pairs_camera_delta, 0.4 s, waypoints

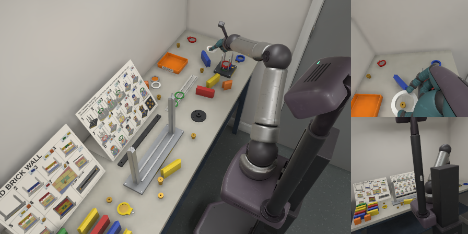R 206 -374 1648, -62 19 76, 61 -49 62, 23, tips 15 20 125, 16 70 126, 6 45 62, -10 43 55, -22 42 51. Base. Camera 1258, 0 -65 -76

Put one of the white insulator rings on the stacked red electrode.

position x=+90 y=-40 z=+77 rotation rx=-0.4 ry=-2.1 rz=-0.7 grip=-15 thumb thumb_x=+1 thumb_y=+17 thumb_z=-4 index index_x=+1 index_y=-16 index_z=-4 middle middle_x=+0 middle_y=+0 middle_z=+0 ring ring_x=+0 ring_y=+0 ring_z=+0 little little_x=+1 little_y=-1 little_z=+1 | base forward=+0 left=+0 turn_left=+0.0
